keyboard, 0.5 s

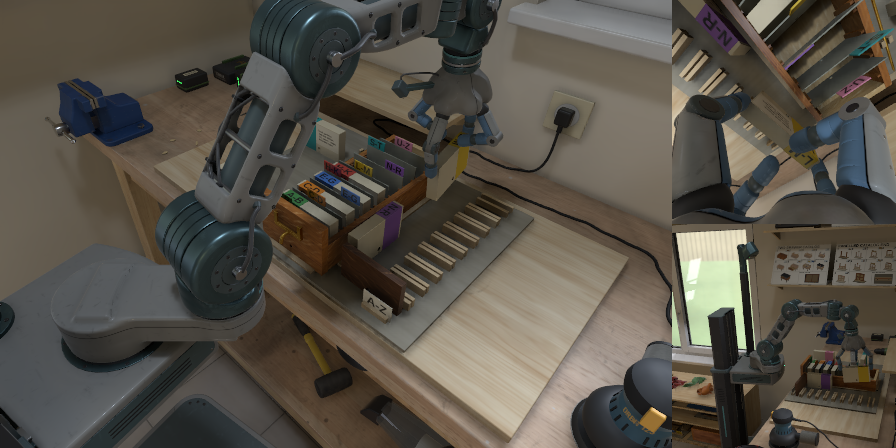R 216 435 719, 9 99 7, 61 -12 79, 119, tips 0 -69 158, 21 0 124, 0 69 160, -21 0 124. Base. Camera 604, 1 65 76, 100 -2 0

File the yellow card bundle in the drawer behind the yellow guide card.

> a66 r46 w5 k3 q35 l5 x15
